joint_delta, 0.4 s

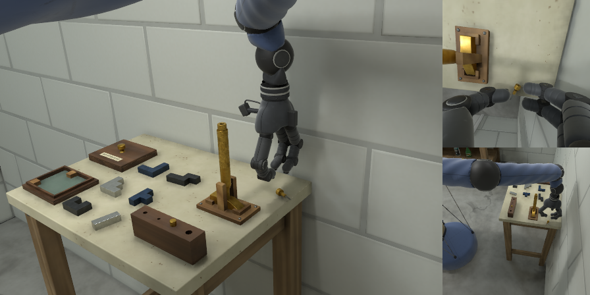R joints 98 14 -122 63 -66 20 144, 964 -115 56, -1 0 -100, 100 -4 -1, 21, tips 0 -23 158, 15 21 160, -15 21 160. Torso joints 680. Camera 188 -531 509, 74 54 -40, 56 -83 -7

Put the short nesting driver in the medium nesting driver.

R486502503497513482504501t500500500i500500500m500500500
